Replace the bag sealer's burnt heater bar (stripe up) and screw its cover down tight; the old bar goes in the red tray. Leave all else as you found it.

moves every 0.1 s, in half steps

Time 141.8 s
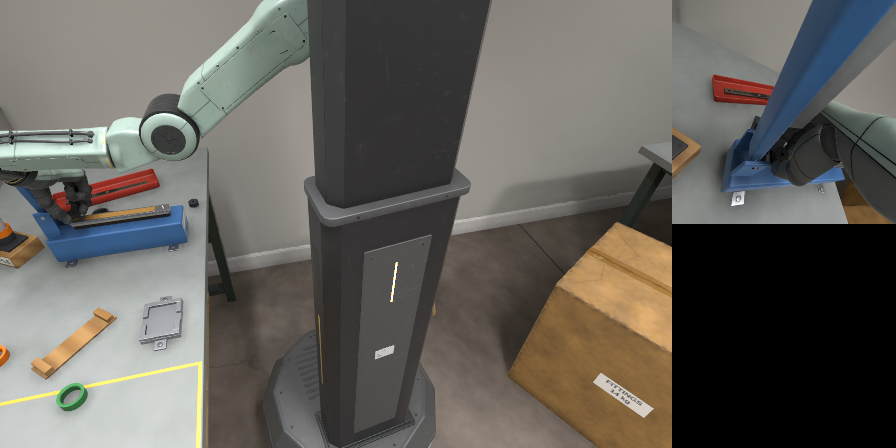C540 R344648438500600500524500597019t520535649i531574650m508573650r486552568e426586421

R500494500501496503500
R500496500501496503500t500500499i500501500m500501500
R502500501498496504500i500502500m500501500
R502502501498494504500t500496500i500505500m500504500
R502502501500492504500t500492500i500508500m500510499r500498505
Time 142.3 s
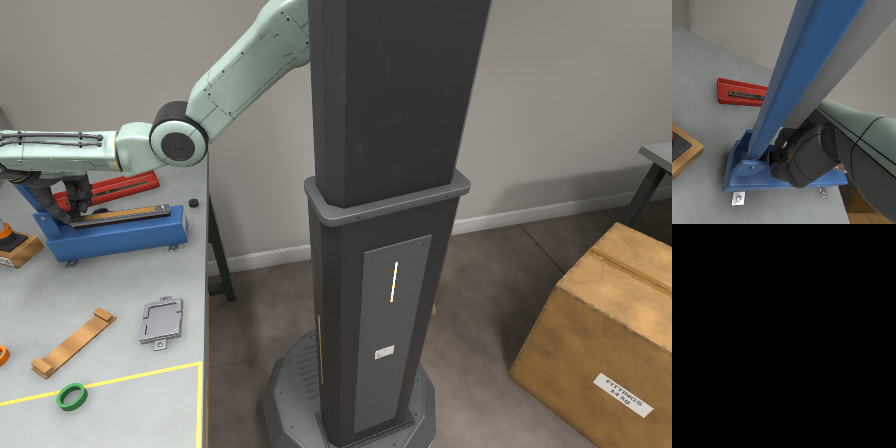C540 R344647438496600500520501598024t520533649i531577650m508576650r486552568e429590422

R502502501502482512500t500489500i500510500m500512500r500499506
R504502502500472520500t500494500m500508500r500499506
R507502503501468522500t500498500r500499506
R507502503500464524500t500501500r500498505
R506504502500462524500r500498505
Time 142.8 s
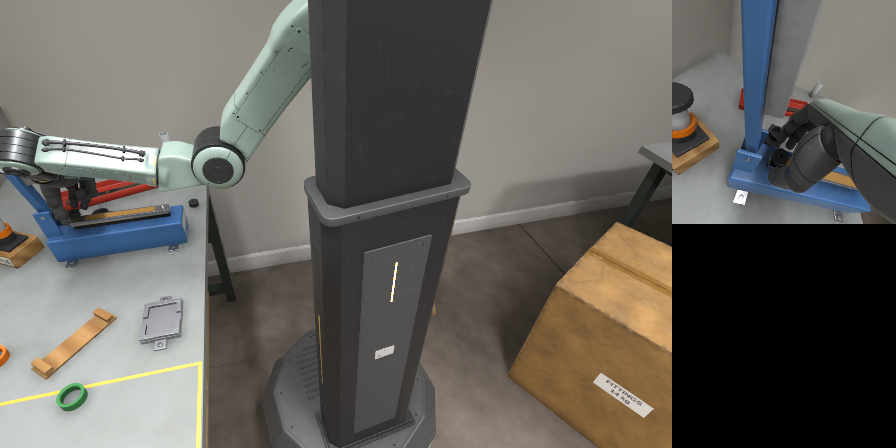C540 R344647438480598497494502600043t520525649i531587650m508587650r486549577e445605424

R505504504499470522500t500501500
R503502503500480515500
hold
hold
hold
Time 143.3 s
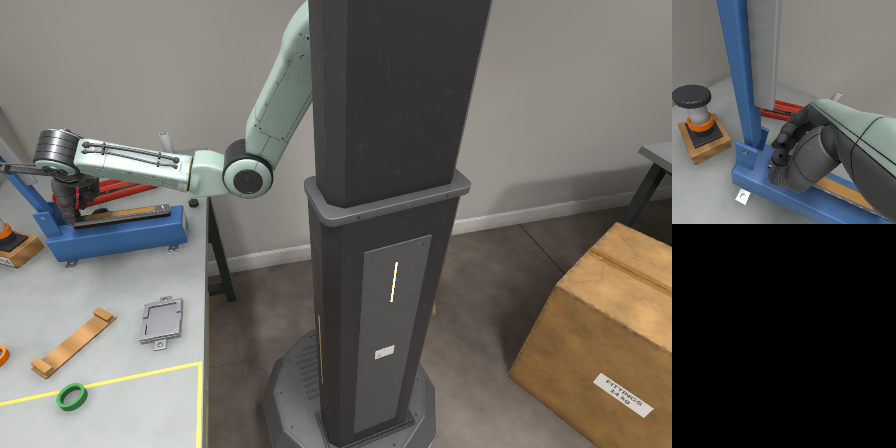C540 R344648439470595493477500597042t520525649i531587650m508587650r486548580e456612427

hold
hold
R499500513
R492500523
R482500521
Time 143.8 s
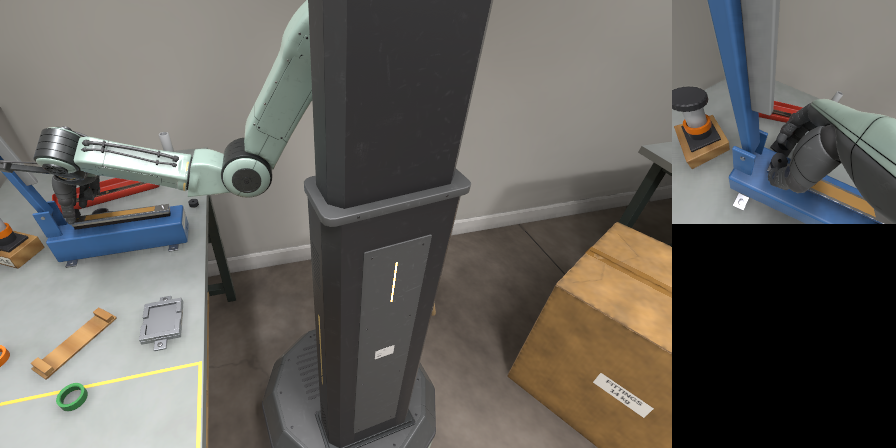C540 R344648441470595493477500597044t519524649i531587650m508587650r486548580e455612428

R473500517
R473502521t501506499
R483502530t500508499
R498500534t499510499
R515500535t497509499
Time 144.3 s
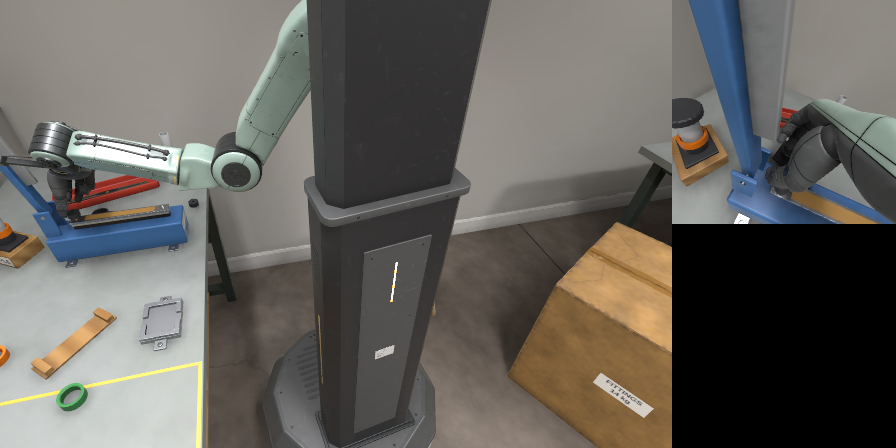C540 R338648446470595493478500598044t524523649i531587650m508587650r486548580e451609430

R529502524t494507499
R536504511
R535504495t494498500
R528502481t496496501
R516502472t498495501
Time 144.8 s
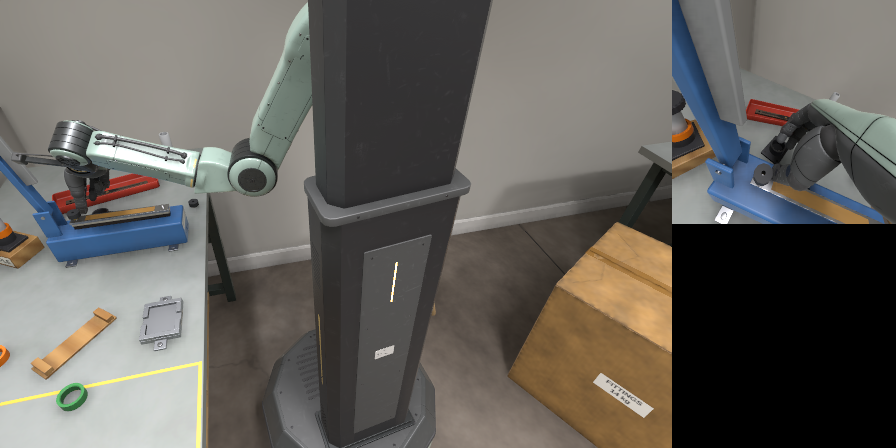C540 R347648448470595493478500598037t516531648i531587650m508587650r486548580e458614431

R502500470t500495501
R487500470t502494501
R475500476t504493501
R465500489t507495501
R462502503t509499501
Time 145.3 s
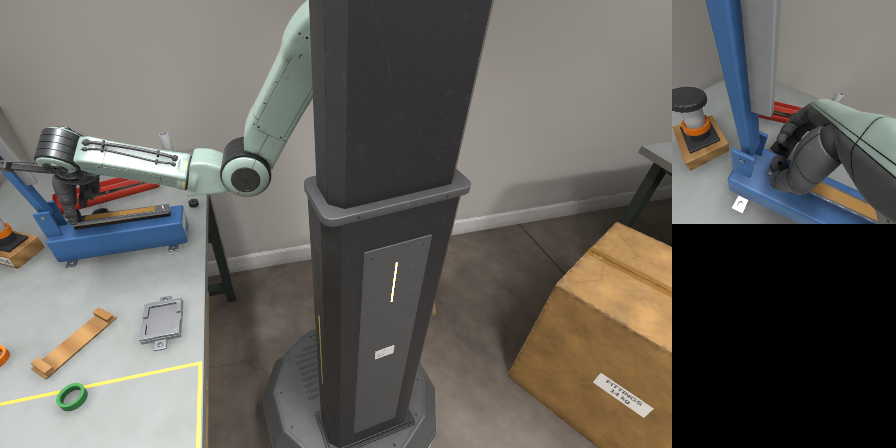C540 R342648442470595493477500597049t516519649i531587650m508587650r486548580e455612428

R470500520t508504500
R482500531t505506500
R498498534t502508499
R512498533t499508499
R526500525t495508499
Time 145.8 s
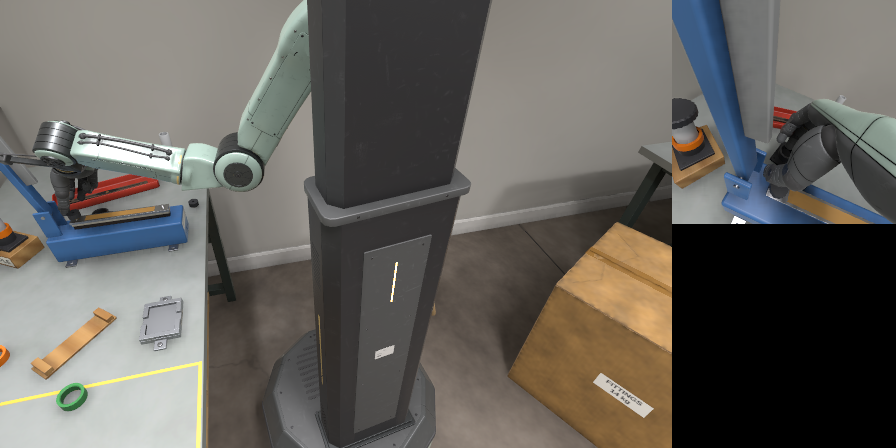C540 R340648449470595493478500598041t528527648i531587650m508587650r486548580e452610430

R536502513t491504499
R538504499t490499500
R531504483t491496500
R516504472t494494501
R501502468t497493501
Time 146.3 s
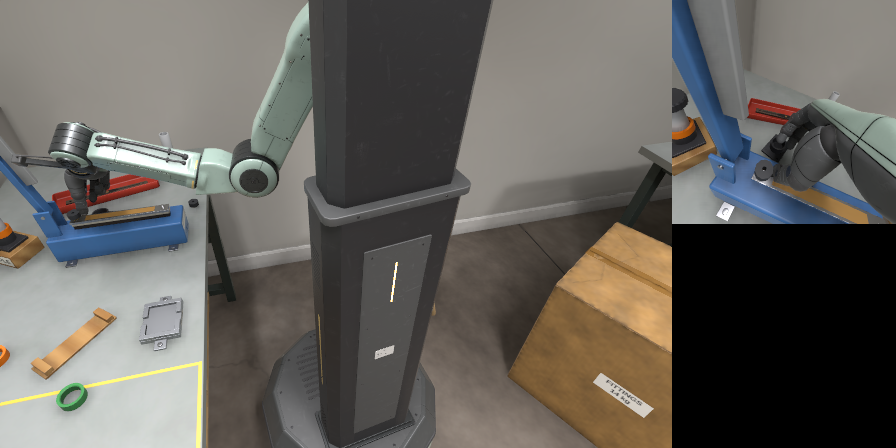C540 R347648447470595493478500598037t516531647i531587650m508587650r486548580e458614430

R487502470t500493501
R475500478t502493501
R465500489t505495501
R463500504t508499501
R470500520t508503501
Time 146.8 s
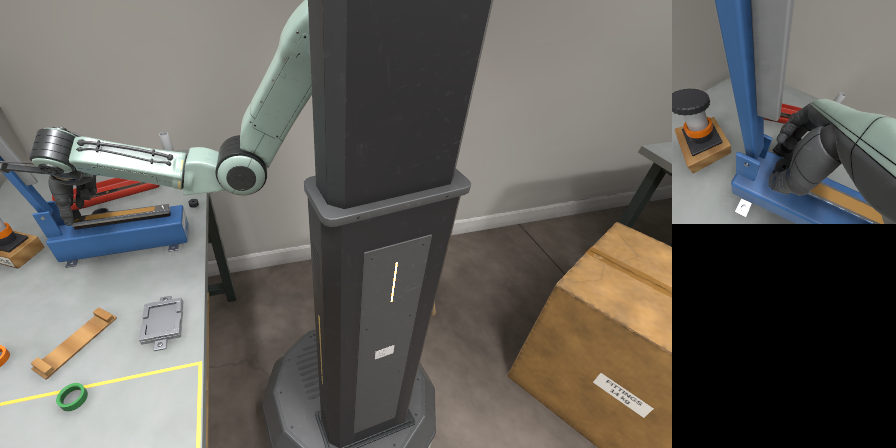C540 R340649442470595493477500597050t517518649i531587650m508587650r486548580e453611428

R483500530t507507500
R498498534t503509500
R513498536t500511499
R527500527t495511499
R535502515t493506499
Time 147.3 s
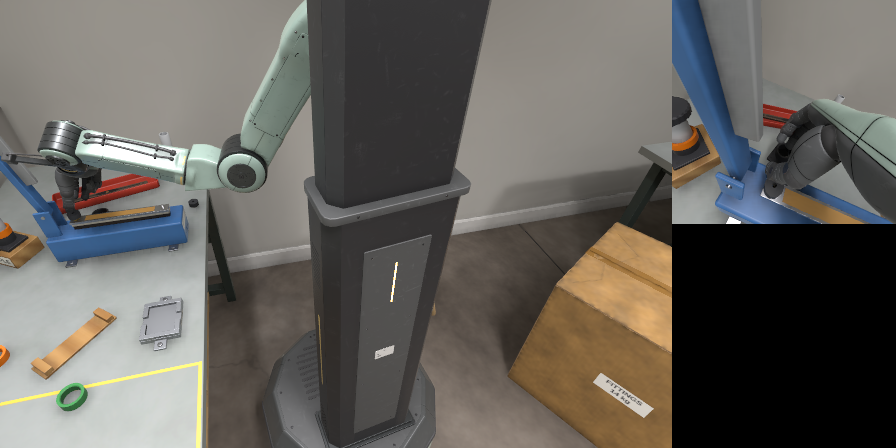C540 R341648449470595493478500598039t527529649i531587650m508587650r486548580e453611431

R536500498t491500499
R530502482t493497500
R516502472t495494500
R501502468t497493501
R487502470t499493501
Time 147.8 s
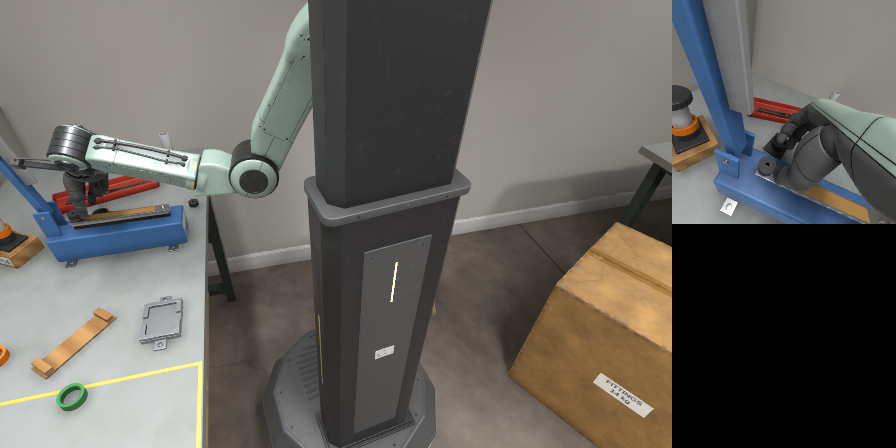C540 R347649444470595493478500597039t514529648i531587650m508587650r486548580e458614430

R475500478t502493501
R465500489t506495501
R462500503t508499501
R470500520t508503500
R482498531t506506500
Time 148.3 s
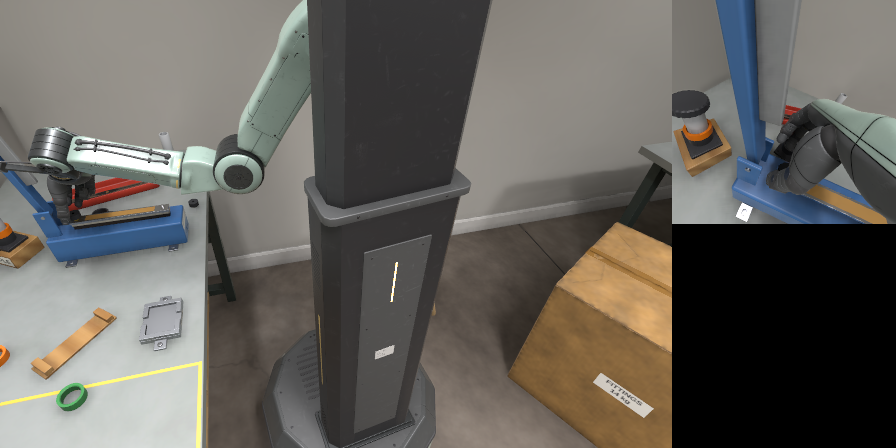C540 R339649443470595493477500597050t520518649i531587650m508587650r486548580e452610429

R498498534t503508500
R513498534t500509499
R527500527t495509499
R535502515t491506499
R536504498t489500500
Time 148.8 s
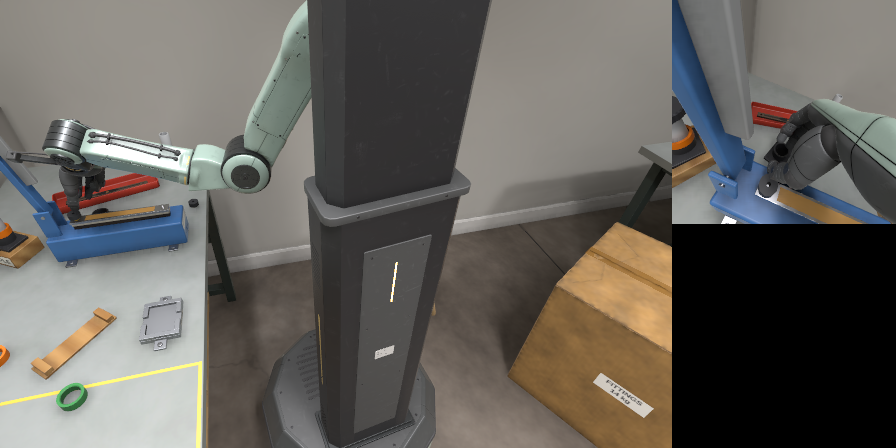C540 R344648450470595493478500598035t523533648i531587650m508587650r486548580e455612431

R531504483t491496500
R516504472t494494501
R502502466t497493501
R490500458t500494501
R482500457t503494501
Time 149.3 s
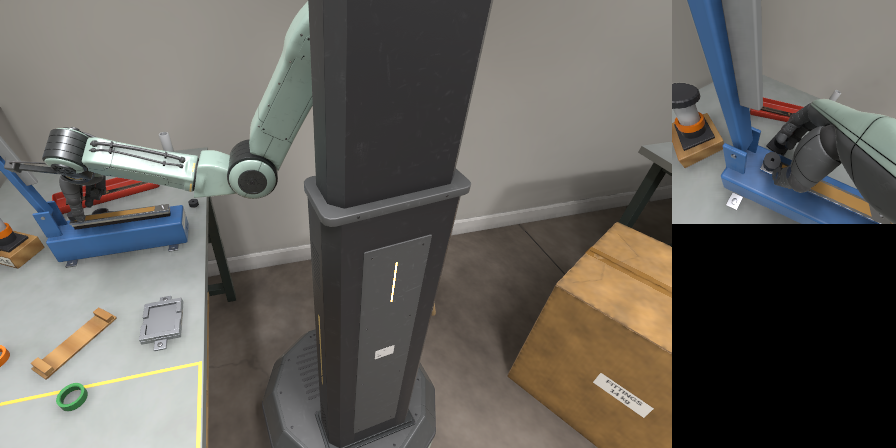C540 R346649441470595493478500597042t514526648i531587650m508587650r486548580e458613429

R486500472t504496501
R495500491t503499500
Rt502501500
hold
Rt501501500
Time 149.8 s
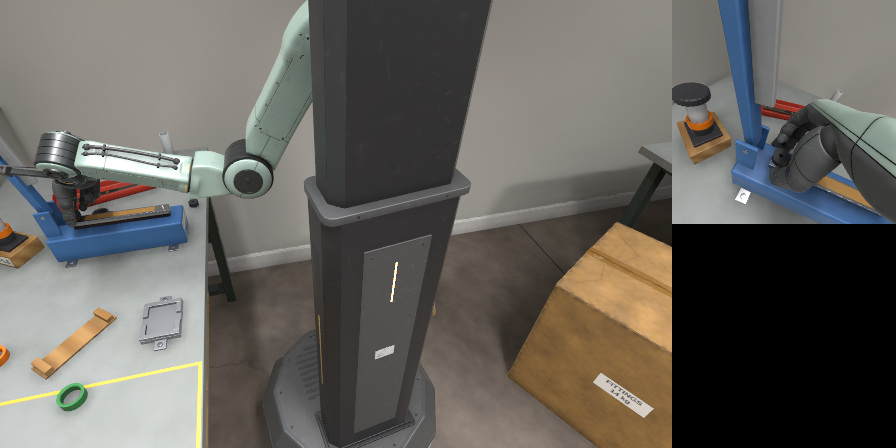C540 R344649439470595493478500597043t519525649i531587650m508587650r486548580e456612427

hold
R499500502
R497500512
R494500524
R485500520
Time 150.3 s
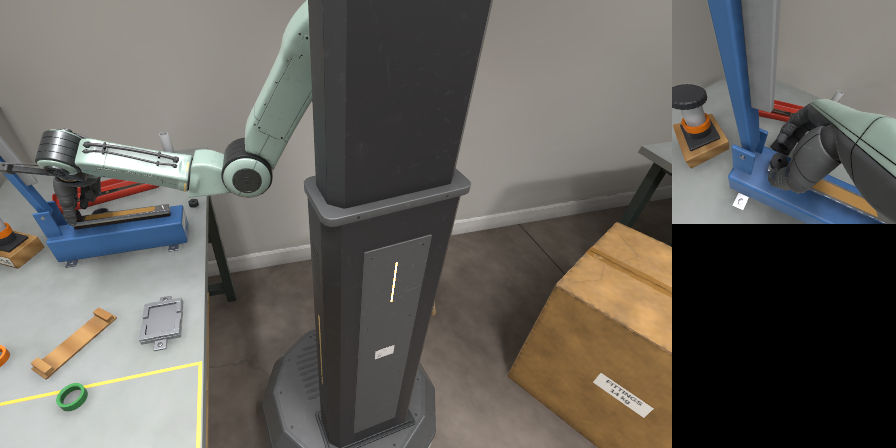C540 R343649441470595493478500597047t519521649i531587650m508587650r486548580e455612428

R475500513
R473500517t501506499
R481500524t501508499
R494500530t500510499
R507498534t499511499
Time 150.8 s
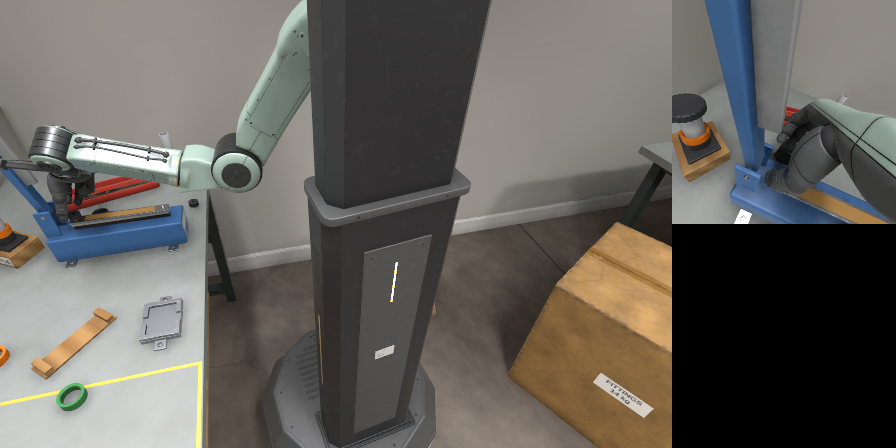C540 R338649445470595493478500597050t524518649i531587650m508587650r486548580e451609429

R520498530t497513499
R527500527t493516498
R535500520t489518498
R541504505t487510498
R531504485t489501499
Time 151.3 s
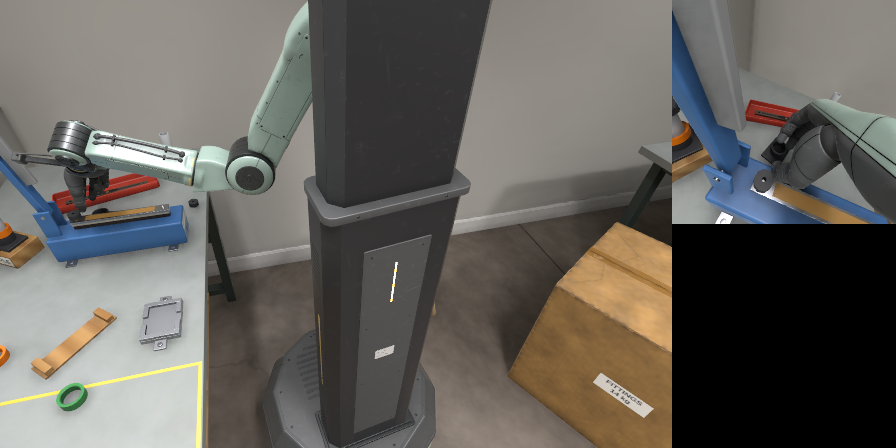C540 R345649450470595493478500598033t519535647i531587650m508587650r486548580e457613431

R514500473t497495500
R499500471t501491501
R495500472500498500500t504491502
R502500475t506490502
R508498477t508490502
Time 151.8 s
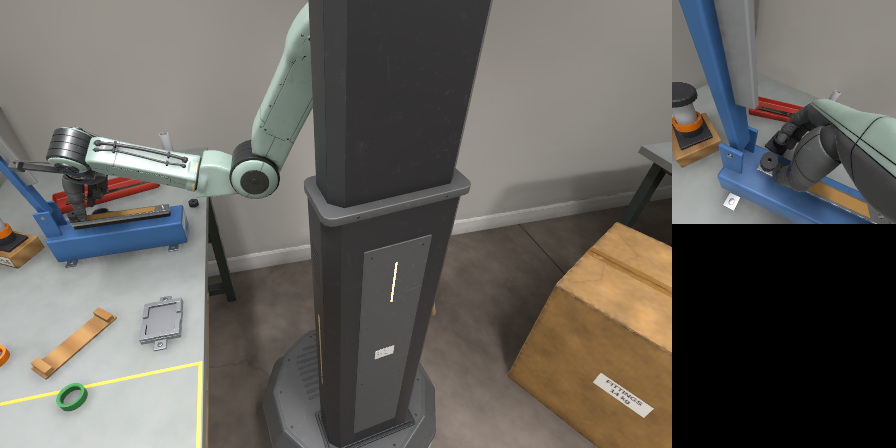C540 R347649442470595493477500597040t517527648i531587650m508587650r486548580e459614429

R493500475t508492502
R476502479501500498500t502498500
R479500489503492493500t499502500
R491498496507480483500
R496498498511468474500t498502500
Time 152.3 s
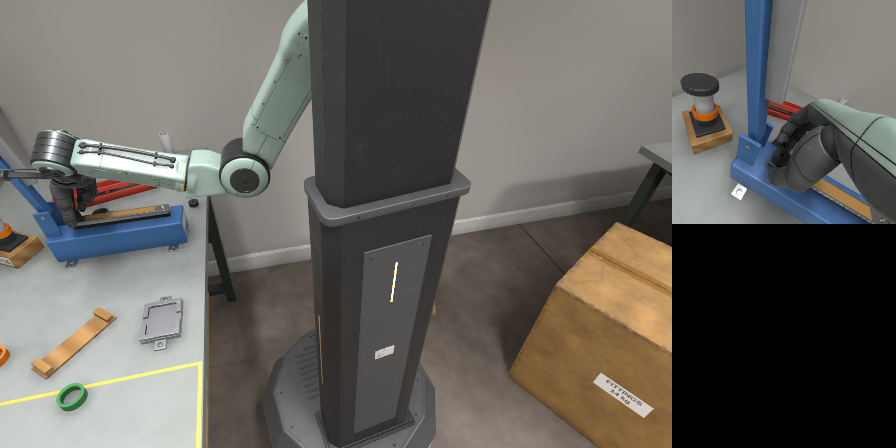C540 R344649438477597494470499595043t521525649i531587650m508587650r486548580e454611427

R493496495514460467500
R493500495513466471500
R494500498507476479500
R498500499503488488500
R502498501501496498500
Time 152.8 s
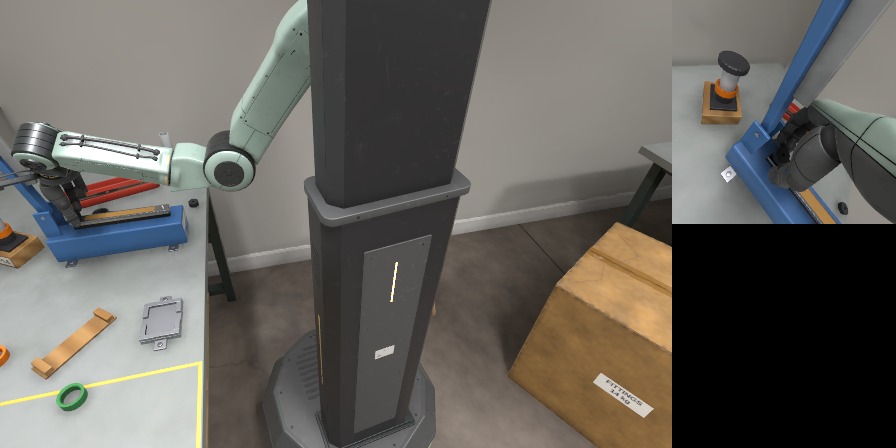C540 R344649438500600500446500584042t520525649i531587650m508587650r486548580e448607427

hold
hold
R500500500500502500500t500502500i500499500m500498500
R500500500500504500500t500505500i500496500m500495500
R500500500500506500500t500505500
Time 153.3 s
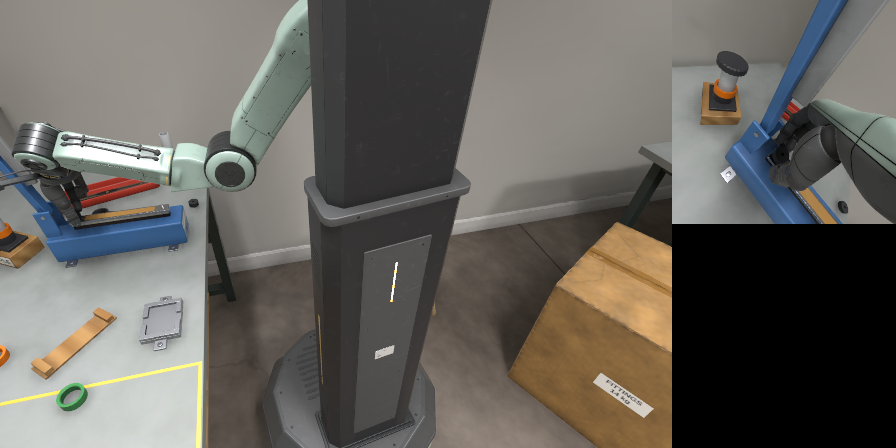C540 R344649438500600500447500585037t520528649i531585650m508584650r486548580e448607427

Rt500505500i500496500m500495500
R500498500500504500500t500504500i500496500m500495500
R500498500500504500500t500504500i500496500m500495500
R498500499500504500500t500504500i500496500m500495500
R500500500500506500500t500505500i500496500m500495500
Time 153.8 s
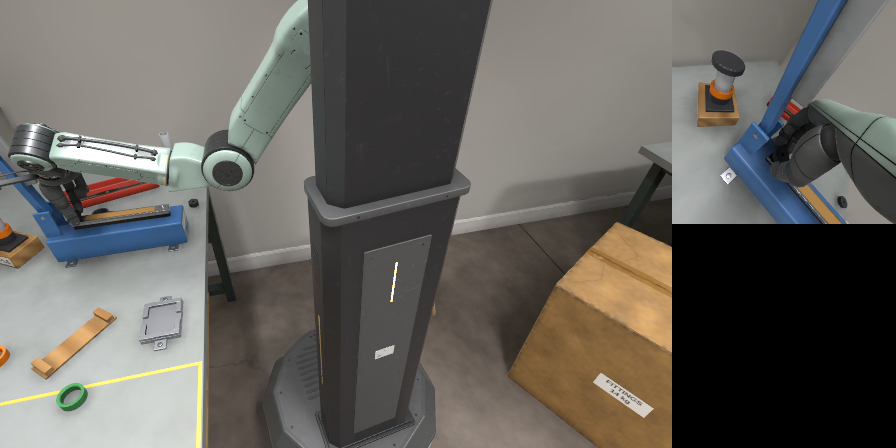C540 R344649438500600500450500587025t520534649i531579650m508577650r486548580e447607426

Rt500499500i500496500m500495500
R500500500500508500500t500499500i500496500m500495500
R500500500500524500500i500496500m500500499
R500500500500542500500i500496500m500501499
R501500498501556498500i499495500
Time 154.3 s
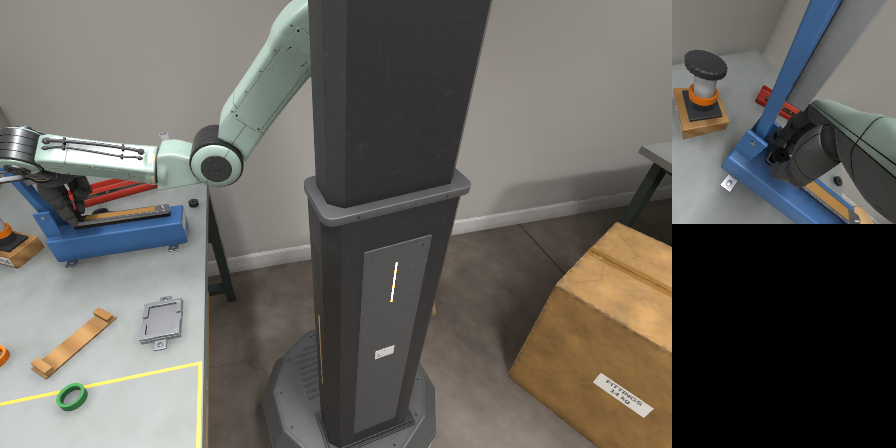C540 R344649438499600500473500596022t520533649i531573650m508575650r486548580e442603425

R501500498501562498500t500508498i499498499m500496499r500500499
R500500500501564498500t501519495i498493497m499490497r500500497
R502500501500556500500t503529490i498488495m499485494r500500496
R504498502500546500500t504526491
R502498501498544499500t504520494i498492497m500489496r500500496
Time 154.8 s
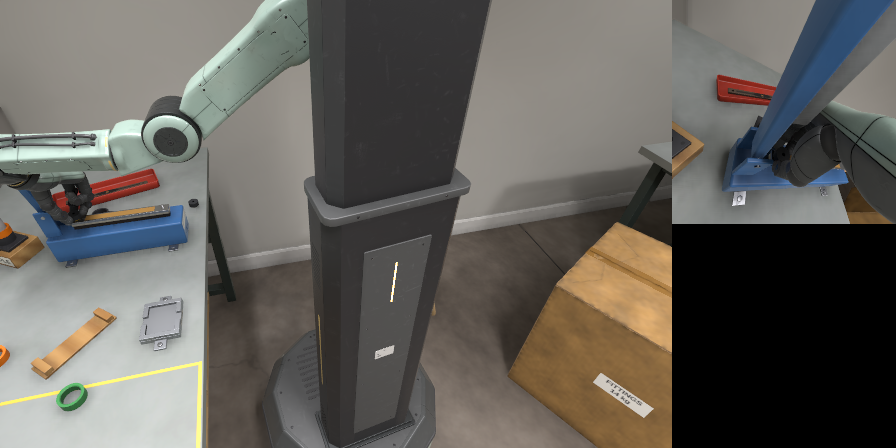C540 R344649438499600500522500598016t519537648i532572649m508574649r486548576e426587421

R502498501498532499500t504522493i497491497m499488495
Rt504525491i497489496m499486494r500500497
R504498500500502500500t505528490i497488496m499485494r500501497
Rr500501497
Rt504527491i498488496m500486494r500501497
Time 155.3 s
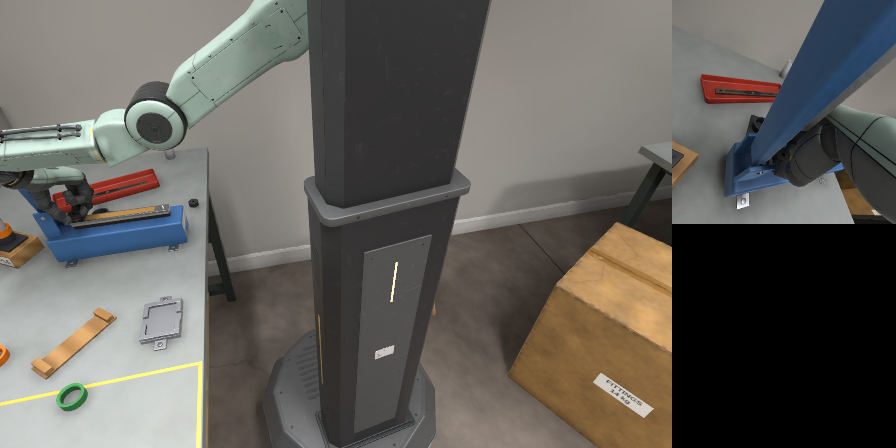C540 R344649438500600500536500593016t519537648i531572649m508573650r486549571e421580421

Rt502513496i499494498m500493497r500499500
R503498499500498500500t499500500i500500499m499500500r500499502
R503498499500496500500t499500500i500501500m499501500
R503500499500494500500t499500500
R502500501500494500500t500500499i499501500m500501499
R502500501500494500500t500499500i499501500m500502500
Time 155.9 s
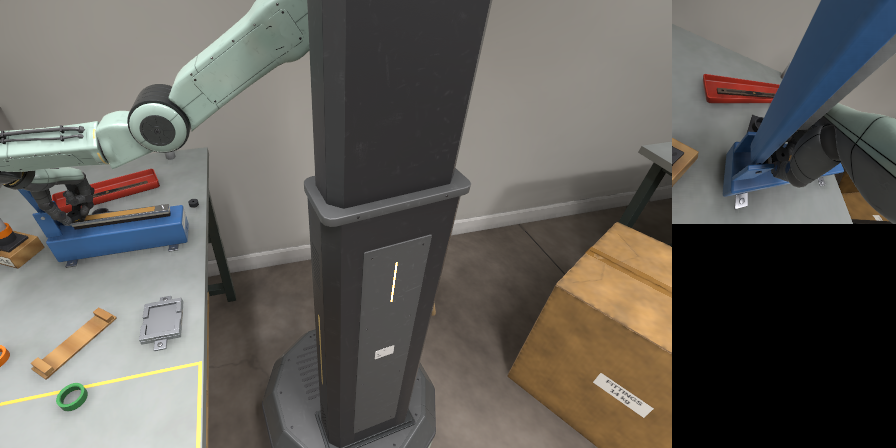C540 R344649438500600500533500594021t519534649i531574650m507575650r486548572e422581421

R500500500498482499500t500495500i499506500m500506500r500500501
R501498498500466500500t500495500i500508500m501506500r500500504
R503500499500454500500t500496500i500507500r500500505
R502500501500444500500t501500500i500503500r500500505
R499500502499436502500r500500504
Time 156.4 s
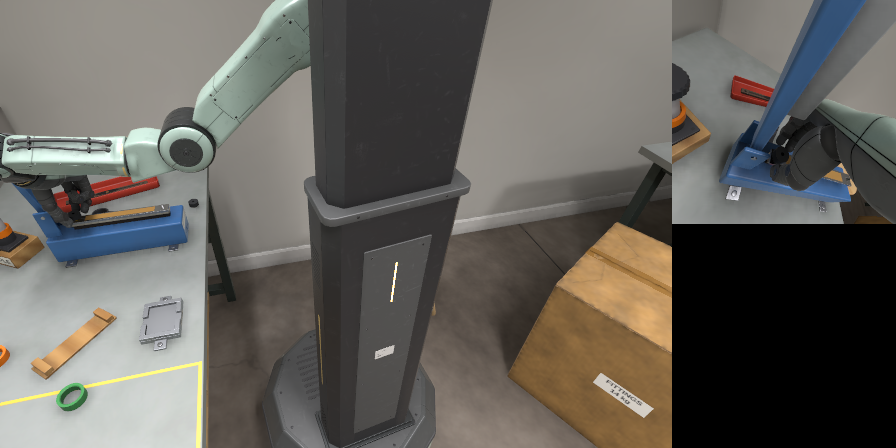C540 R344649438501600500498500600033t519529649i531582650m508581649r486548577e433594422

R499500502499434502500
R500500500499432502500
R500500500501436503500
R502500501502462501500
hold
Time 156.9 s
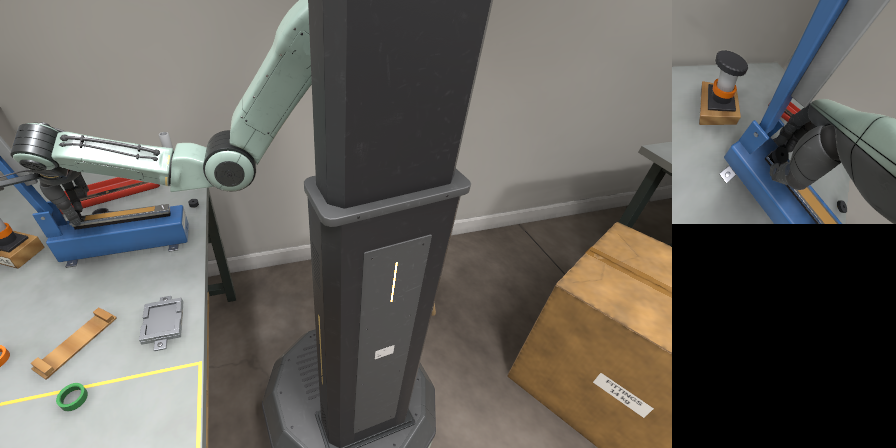C540 R344649438500600500446500584032t520531649i531582650m508581649r486548580e448607427

R498500499
hold
Rt500502500m500499500
R502500501500502500500t500505500i500497500m500496500
R502500501500504500500
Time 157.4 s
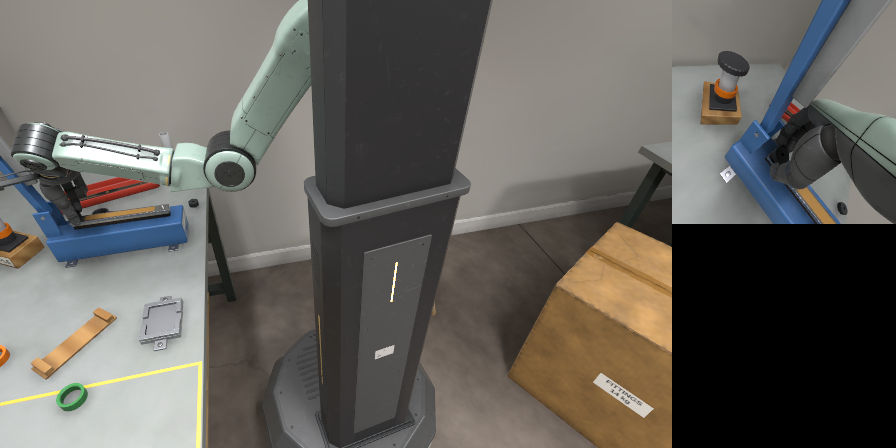C540 R344649438500600501446500584029t520532649i530581650m508580649r486548580e448607427

R500500500500504500500t500504500i500497500m500496500
R498500499500504500500t500504500i500497500m500496500
R500500500500504500500t500499500i500497500m500496500
R500500500499506502500i500496500m500496500
Ri500496500m500501500
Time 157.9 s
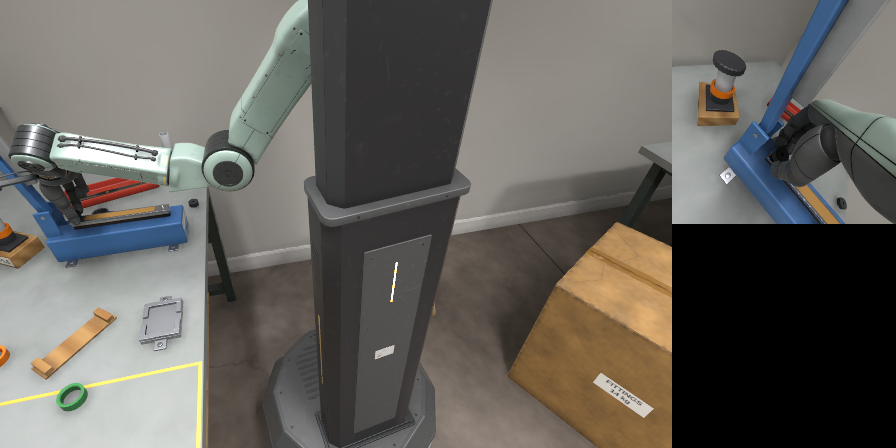C540 R344649438500600500450500587022t519534649i531576650m508574650r486548580e447607426

R500500500500508500500i500496500
R501500498500528500500t501506499i500499500m500498499
R501500498500548500500t501515496i499496498m499492497r500501497
R500500500499560497500t502519495i499493498m499490497r500500496
R500500500499564497500t503520494i498490497m499490497
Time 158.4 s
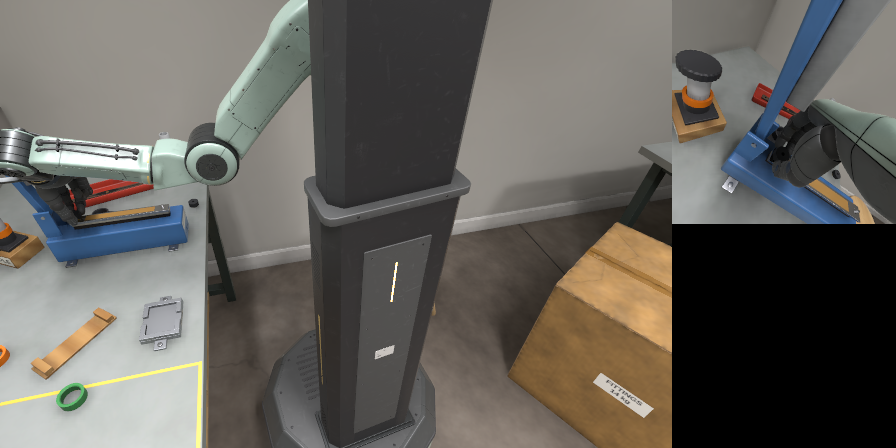C540 R344649438499600500474500597019t518536648i531575650m508574649r486549578e439600423

R500500500500562500500m500490496r500500497
R502500501500554500500t507522493i498490496m500488495r500500497
R502500501501548498500t509525492i498489496m499487494r500500497
R500500500501544498500t510528490m499485493r500501497
R502498501500530500500i498489496r500501497
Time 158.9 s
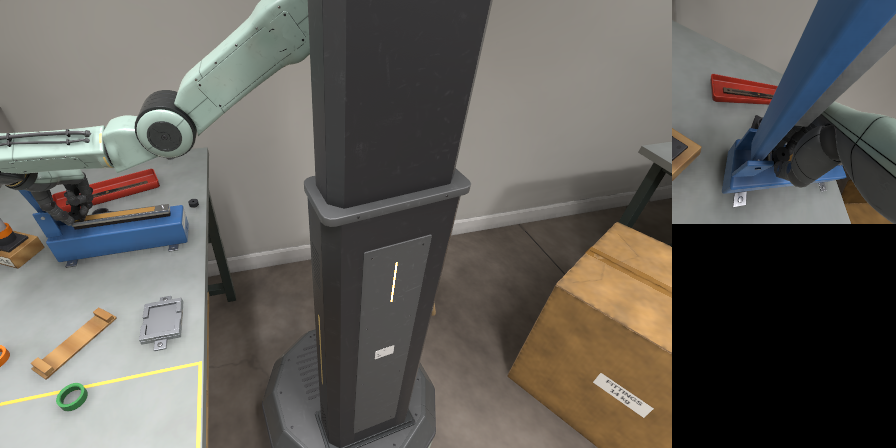C540 R344649438500600501530499595017t515537648i531573649m508574649r486549572e423582421

Rr500501497
R502498501498504499500t511528490r500501497
hold
hold
R500498500500498500500t511525491i498490496m498487494r500501499
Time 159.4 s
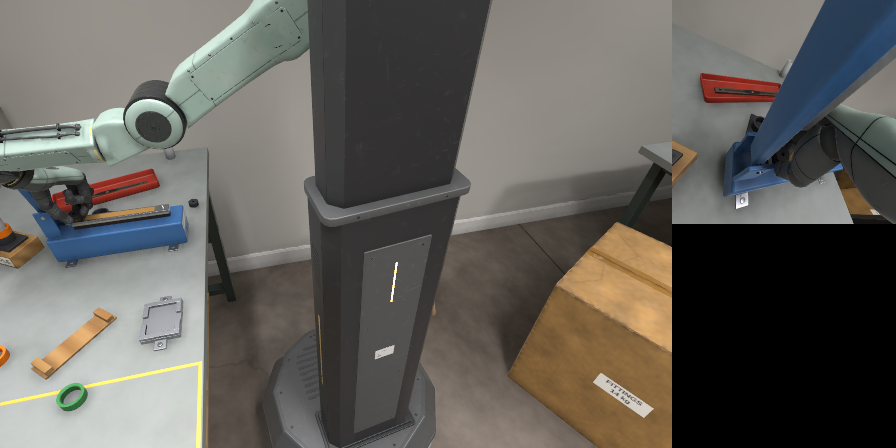C540 R344649438500600500535500593017t515537648i531573649m509574649r486550569e421579421

Rt505512497i499495498m499494497
R502498501499498502500t500499500i500500501m501500500r500500501
R502500501500496500500i500501500m501500500r500499501
R502500501500496500500t500499500m501500500
R500500500500494500500i500501500m500501500
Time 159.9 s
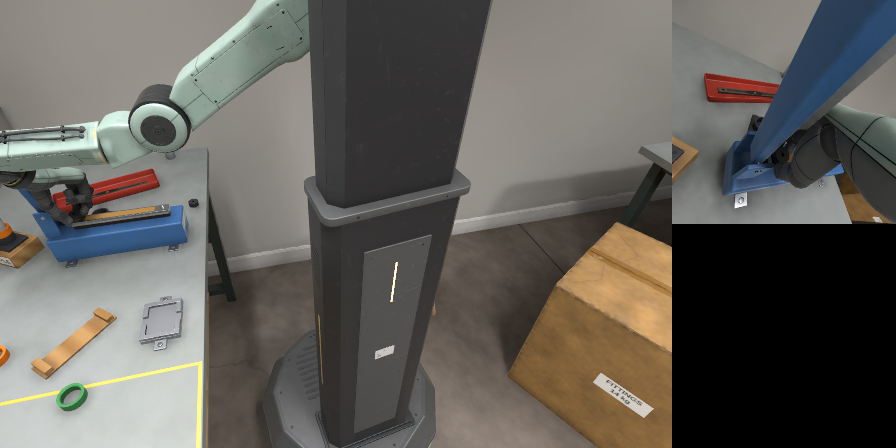C540 R344649438500600500532500595021t514535648i531574649m509575650r486550569e423582421

R500500500500478500500t500499500i500502500m500502500
R500500500500460500500t501495500i500506500m499507500r500500501
R502500501500450500500t503495500i500506500m499507500r500499506
R502500501499442502500t504497500m499505500r500499507
R502500501499436502500m500501500r500499507
